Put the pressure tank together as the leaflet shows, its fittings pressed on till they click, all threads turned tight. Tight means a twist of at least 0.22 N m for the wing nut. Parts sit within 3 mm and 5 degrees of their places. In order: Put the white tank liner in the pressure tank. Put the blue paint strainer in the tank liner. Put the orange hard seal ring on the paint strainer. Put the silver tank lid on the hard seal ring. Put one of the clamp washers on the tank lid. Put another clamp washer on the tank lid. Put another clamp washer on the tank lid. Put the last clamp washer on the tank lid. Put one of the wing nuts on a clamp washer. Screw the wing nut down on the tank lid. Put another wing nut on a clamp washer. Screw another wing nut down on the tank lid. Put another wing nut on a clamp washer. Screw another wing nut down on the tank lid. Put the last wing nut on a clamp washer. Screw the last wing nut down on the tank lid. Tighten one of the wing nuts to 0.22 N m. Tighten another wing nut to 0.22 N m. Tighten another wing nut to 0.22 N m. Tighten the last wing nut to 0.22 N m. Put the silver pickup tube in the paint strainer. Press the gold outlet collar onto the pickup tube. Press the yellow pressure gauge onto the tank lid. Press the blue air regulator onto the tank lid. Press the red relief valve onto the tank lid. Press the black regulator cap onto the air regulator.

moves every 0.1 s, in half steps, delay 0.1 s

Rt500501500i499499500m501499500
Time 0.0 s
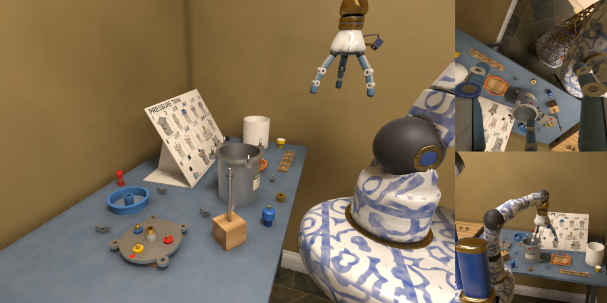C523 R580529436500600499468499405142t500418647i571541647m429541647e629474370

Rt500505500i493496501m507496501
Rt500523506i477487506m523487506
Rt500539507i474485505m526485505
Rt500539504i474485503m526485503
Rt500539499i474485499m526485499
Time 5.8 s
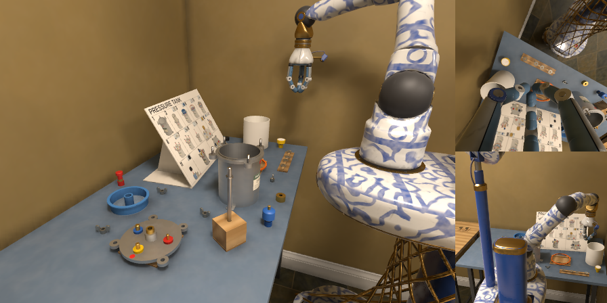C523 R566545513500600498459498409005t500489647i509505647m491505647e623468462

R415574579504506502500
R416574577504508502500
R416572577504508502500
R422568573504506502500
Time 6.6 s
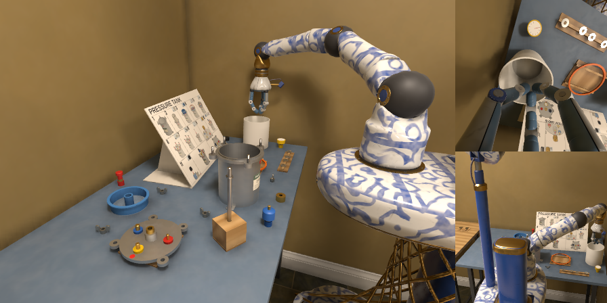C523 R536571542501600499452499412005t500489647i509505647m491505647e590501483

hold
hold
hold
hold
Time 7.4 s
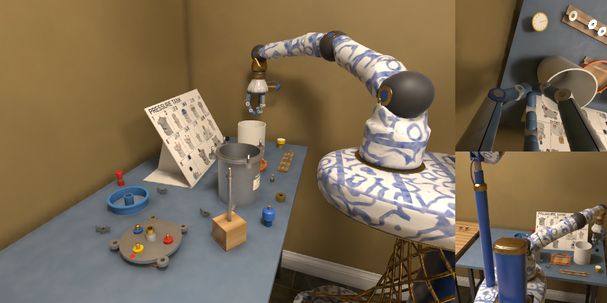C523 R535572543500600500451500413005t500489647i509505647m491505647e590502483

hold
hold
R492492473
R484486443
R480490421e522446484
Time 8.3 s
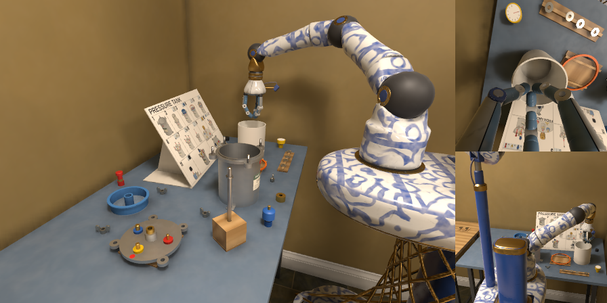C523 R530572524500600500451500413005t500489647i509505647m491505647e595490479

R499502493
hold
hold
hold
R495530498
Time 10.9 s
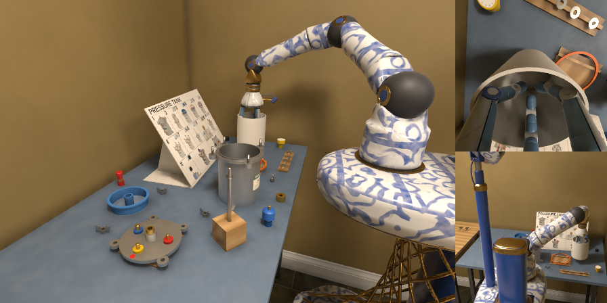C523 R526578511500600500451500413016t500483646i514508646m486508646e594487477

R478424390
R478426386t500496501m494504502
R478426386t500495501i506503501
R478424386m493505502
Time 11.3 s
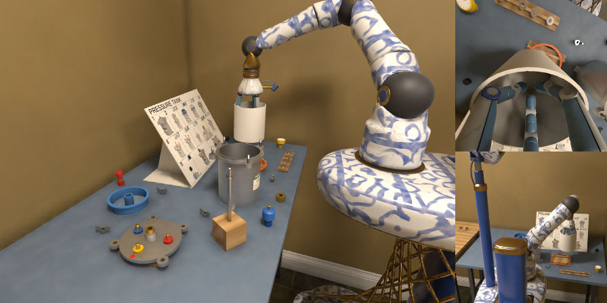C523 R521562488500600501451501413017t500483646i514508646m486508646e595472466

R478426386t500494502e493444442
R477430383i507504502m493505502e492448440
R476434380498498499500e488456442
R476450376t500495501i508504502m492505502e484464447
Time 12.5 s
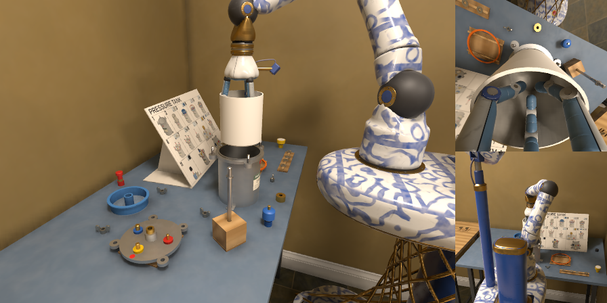C523 R510545430500600501451500413018t500482647i515508646m486509646e586455442

Rt500494500i510505502m490506501
Rm489506502
Ri510506502
Ri511506502m488507503
Rt500492502m488508502
R500502500t500491502m488508502
R499520497m487508502
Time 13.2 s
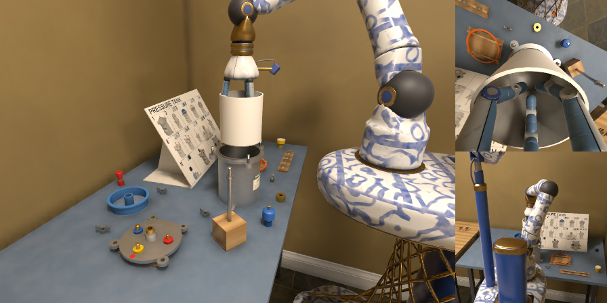C523 R510545430500600500452500413017t500484645i515509646m486508646e586456443

R497538497501500498500t500491502i512506502
R496540498t500490502
R498532499i512507502m486508503
R502524501t500490502m485509503
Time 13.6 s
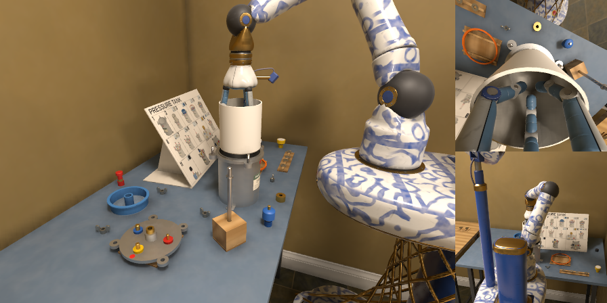C523 R509552430501600501452501413017t500483646i515509646m486508646e582458445

R502516501i513507502
R500508500
Rt500490502m485509502
hold
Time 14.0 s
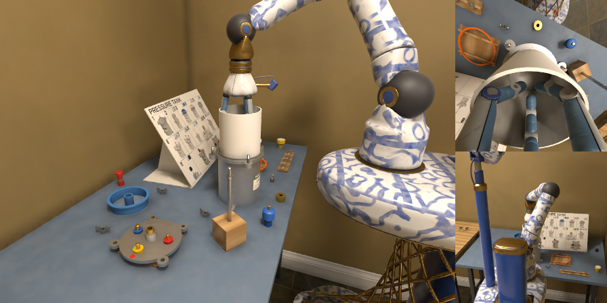C523 R509555430501600501452501413019t500482647i515509646m485509647e581459446

Ri514507503
R500502500i514508502
R500524500i514508502
R500550500m484510502
R498570499i515508502
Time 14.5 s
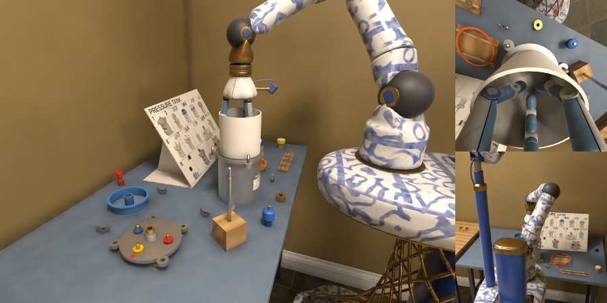C523 R509561430501600501452501413019t500482647i515509646m485508646e579461447

R498578499497500501500e467526516
R501580498m483510502e465528515
R501578498t500490501i516508502
R501574498
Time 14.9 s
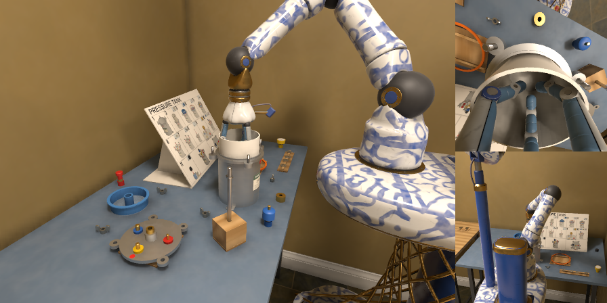C523 R509578430501600500452500412018t500482647i514509646m486508646e571467451

R500566500i517508503m482511503e470542528
R500546500t500490501e482540531
R500528500m481512503e490528522
R501512498i517509502e496512509
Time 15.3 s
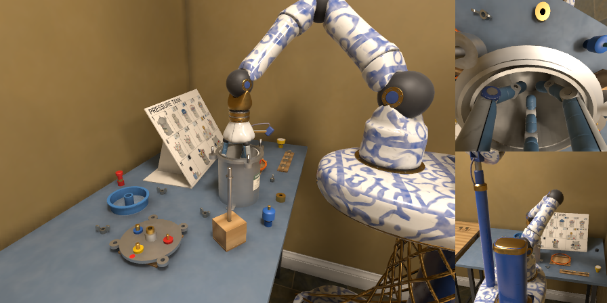C523 R509589430501600500452500412018t500483646i515509647m485508647e566475457

Rt500488502e499502502
hold
Ri518509502
Rt500495502i507503502m493505502
Rt500502501i499499501m502499501
R498498499t500504500i497498500m504498500
Rt500506500i495497500m506497500
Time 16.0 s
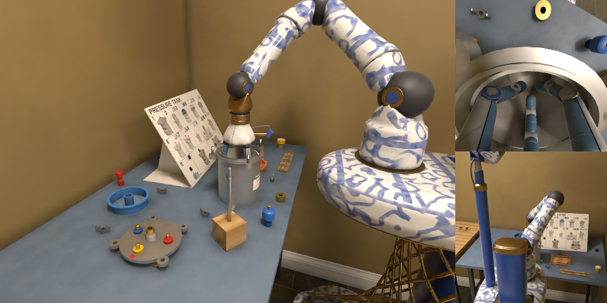C523 R509590430501600500452500412019t500483647i515509647m485509648e566475457

Rt500506500i494497499m506497499
Rt500507497i490494495m510494495
R502496501t500521487i473485480m527484479
R502476501t500501500i500500501m500500501
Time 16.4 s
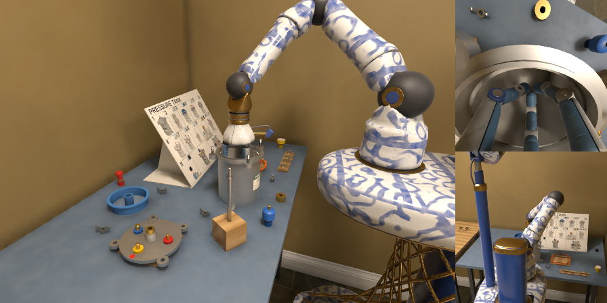C523 R509590430501600500452500412000t500491645i507504645m493504645e566475457

R502450501t500498502m497502502
R500422500
R500404500
R500406500
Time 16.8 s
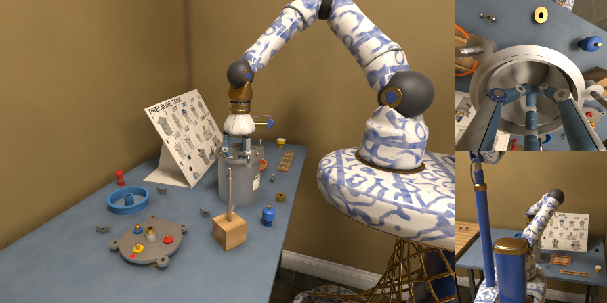C523 R509577430500600500452500412003t500490646i508505647m492504646e574469455

R502420501
R500444500
R500466500
R500484500
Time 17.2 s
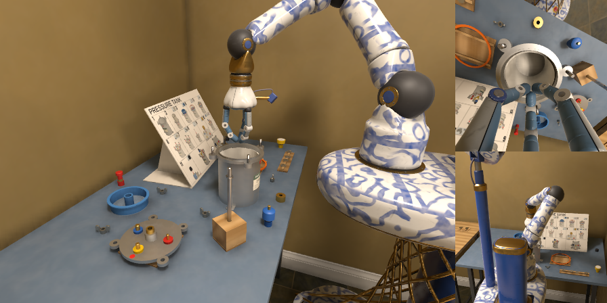C523 R509562430500600500452500412003t500490646i508505647m491505646e579464452

hold
hold
hold
B501503500
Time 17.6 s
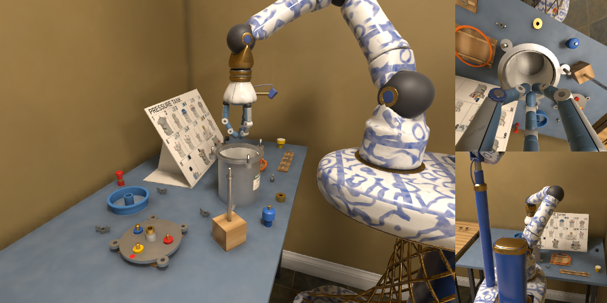C523 R509561430501600500452500412003t500490646i508505647m491505646e579464452

B504512500
B507525500
B511537500
B514547500
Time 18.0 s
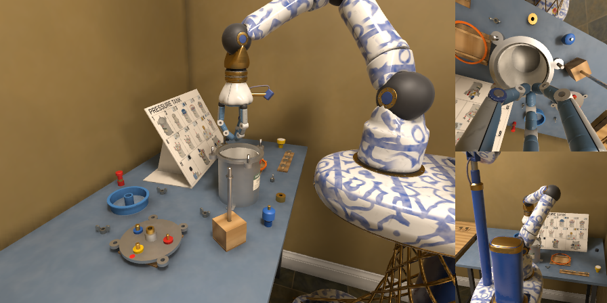C523 R503561421500600499452500412003t500490646i508505647m491505646e574464444

B516554500
B516557500
B516556500
B516552500
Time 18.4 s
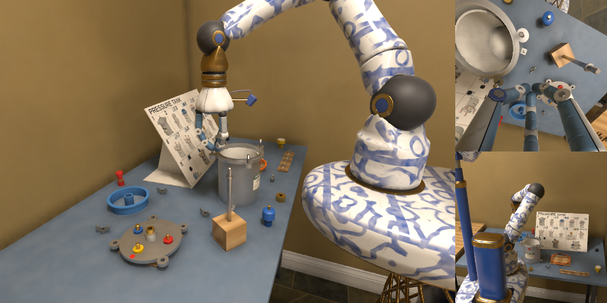C523 R489561401501600500452500412003t500490646i508505647m491505646e559464424

B513544500
B510533500
B506521500
hold
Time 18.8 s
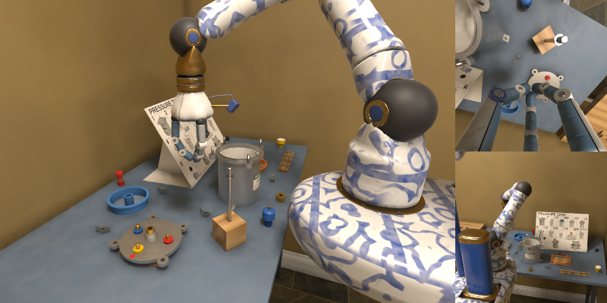C523 R480561389501600500452500412003t500490646i508505647m491505646e550464412

hold
hold
hold
R478514510t500499500i501501500m499501500
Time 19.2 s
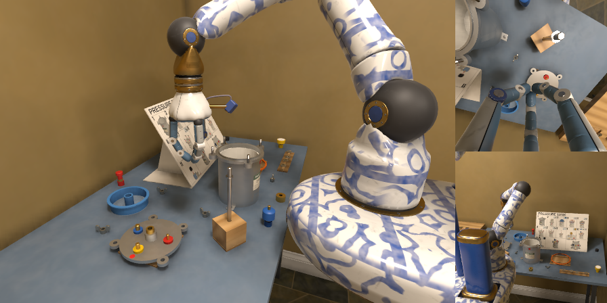C523 R480561389501600500452500412003t500490646i508505647m491505646e550464411

R456528525t500493500i506503500m494504500
R432544536t500488500i511506500m489506500
R417554545t500484500i515508500m486508500
R411560548t500488500
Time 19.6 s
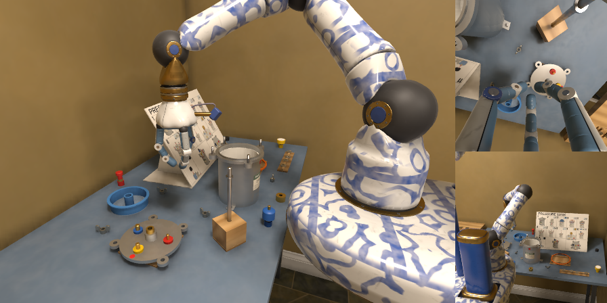C523 R467570396502600499452500412024t500479646i517510647m483510646e538475417

R410560550
R410560550i503502500
R410562550500502504500
R408562549
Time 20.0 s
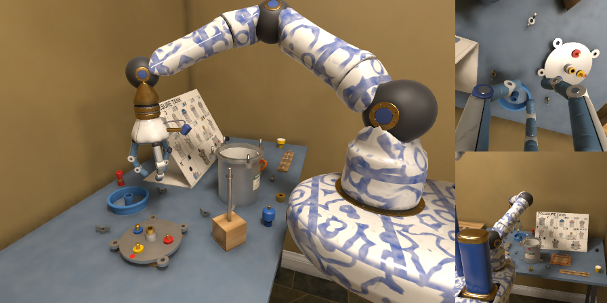C523 R448583407502600499452500412039t500472646i524514647m476513646e523493419

R410560550
R419556545
R430550541
R450536528
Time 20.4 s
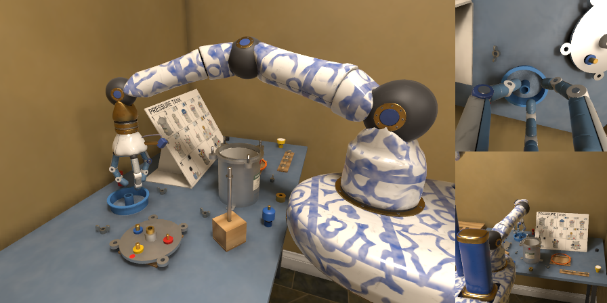C523 R431594416501600499452500412039t500472646i524514647m476513646e509513412

R469522517
R485510509
hold
hold
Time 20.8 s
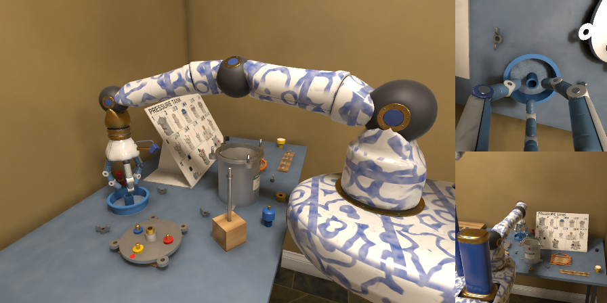C523 R427597419500600500452500412039t500472646i524514647m476513646e506518409

hold
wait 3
R498500499
hold
R498500499
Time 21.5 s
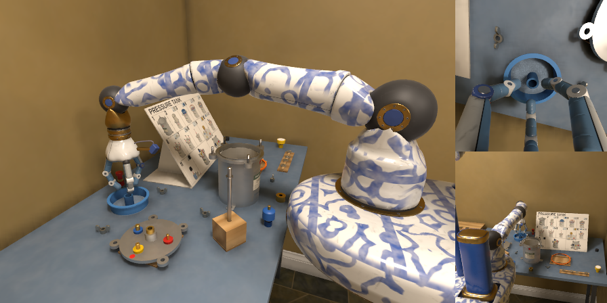C523 R426597419500600500452500412039t500472646i524514647m476513646e506518409

hold
hold
R499526497
R498550495
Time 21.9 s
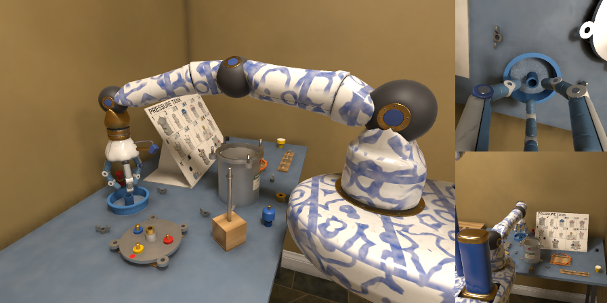C523 R426598418500600500452500412039t500472646i524514647m476513646e506519409

R498550495
R501532498
R502516501
hold
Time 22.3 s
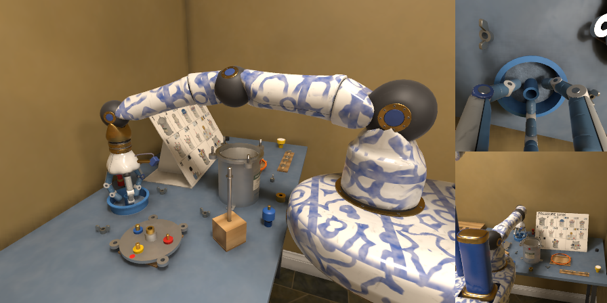C523 R426607418500600500452500412039t500472646i524514647m476513646e505524408

hold
hold
Rt500505500i495498500m504498500
hold
Rt500505500i495497500
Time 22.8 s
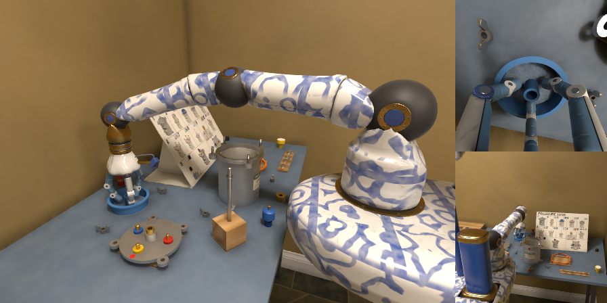C523 R426607418500600500452500412033t500476646i521513647m479512646e505524408

Rt500505500i495497500m504498500
Rt500505500i496497500m504498500
Rt500505500i495497500
Rt500505500i498498500m504498500
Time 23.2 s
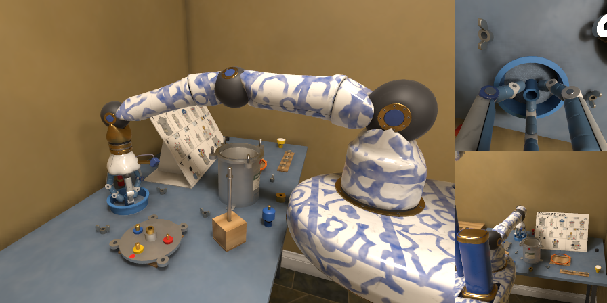C523 R426607418500600500452500412023t500481647i517510647m483510646e505524408

Rt500499500i500500499m504498500
Rt500503498i495497497m503498498
Rt500509496i487492494m510494495
Rt500513494i483490491m513492492
Ri484491492
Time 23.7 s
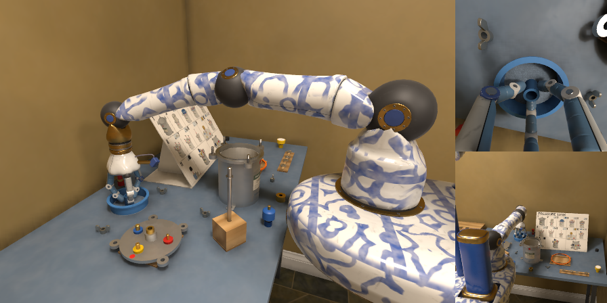C523 R426607418500600500452500412020t500482646i516509646m484509646e505524408

R502482501i485491492
R506452501
R527424503e527426527
R558408508e555398548
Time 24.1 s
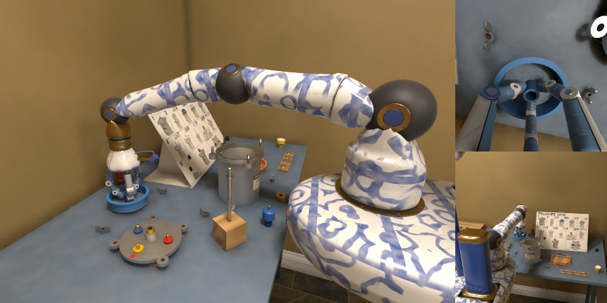C523 R427601418500600500452500412020t500482646i515509646m484509646e508516411

R582404512t500513494i484489491m515492492
R594406515t500515493i482488490m517491491
R597410514t500516492i480487488m518490489
R597412512499498497500
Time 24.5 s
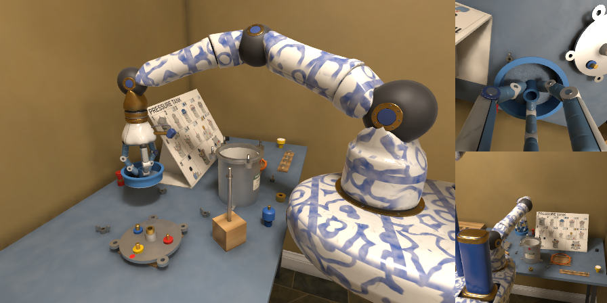C523 R442584420499600500451500413019t500482646i516509646m485509646e521499420

R597414514
R598414515499500497500
R605422515e598424495
R613440517e601430488
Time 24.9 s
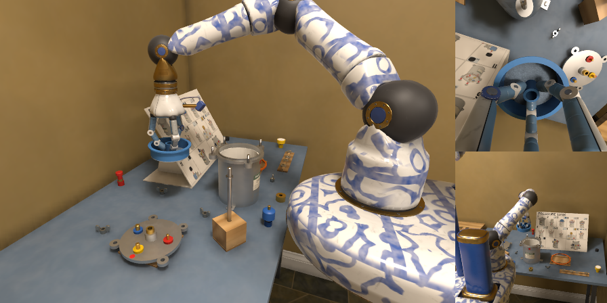C523 R465563424499600501451500413019t500483646i516509646m485509645e547476423

R619462517
R625482520499498497500
R623496519
R615500517499500497500
